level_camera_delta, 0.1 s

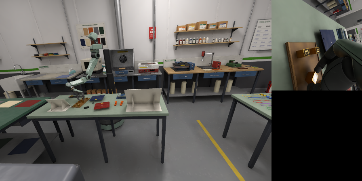R -832 696 1472, 21 88 -42, 90 0 45, 17, tips 20 31 149, 20 81 150, 8 52 89, -13 48 79. Base. Camera 730, -2 38 93, 100 6 0

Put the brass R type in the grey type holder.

R500500500500500500493t500504500i501495500m500500500r500500499 B500500500
